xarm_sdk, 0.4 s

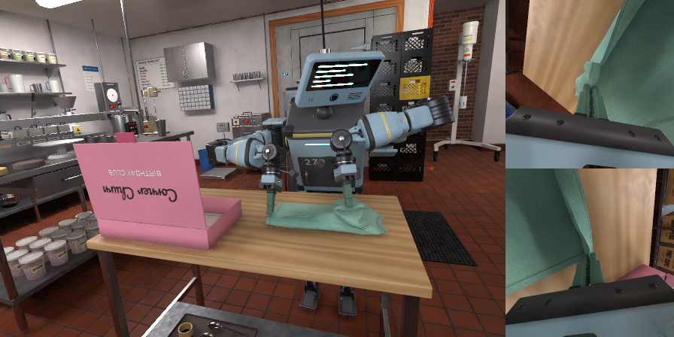R 572 -151 50, 43 0 -90, 90 -1 43, 4. L 552 111 86, 35 14 -93, -89 -26 -38, 4. Base. Camera 1458 125 436, -91 -34 -24, -33 94 -7
right.set_servo_cartesian([572.4, -150.9, 50.5, 154.3, 0.0, 89.5])
right.set_gripper_position(29)
left.set_servo_cartesian([552.2, 111.0, 85.7, -157.8, 1.8, -73.1])
left.set_gripper_position(28)
base.move(0.0, 0.0, 0.0)

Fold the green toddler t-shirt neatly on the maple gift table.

right.set_servo_cartesian([564.0, -150.7, 43.3, 149.9, 0.3, 89.5])
right.set_gripper_position(5)
left.set_servo_cartesian([528.4, 110.2, 68.8, -152.8, -0.4, -64.5])
left.set_gripper_position(9)
base.move(0.0, -0.2, 0.0)
